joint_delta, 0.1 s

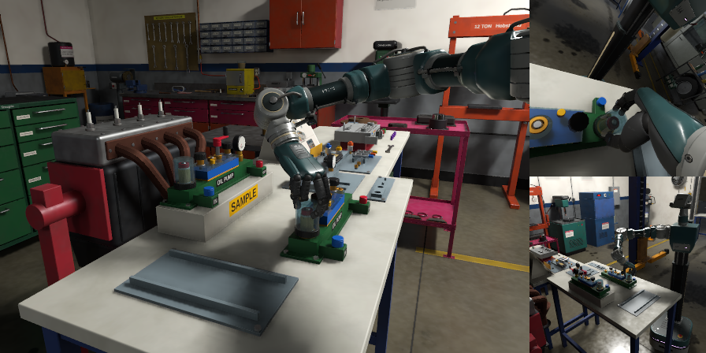R joints 81 70 -94 94 -61 93 65, 403 -310 102, 0 -1 -100, -73 68 0, 44, tips 16 15 124, 24 74 125, 6 74 125, -10 43 56, -22 41 51. Torso joints 730. Base. Camera 365 442 392, 16 -94 -28, -99 -17 -1

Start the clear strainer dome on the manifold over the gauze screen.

R476579515545537349693485t501518498i499492499m499494499r500499500l500500500 B500500500
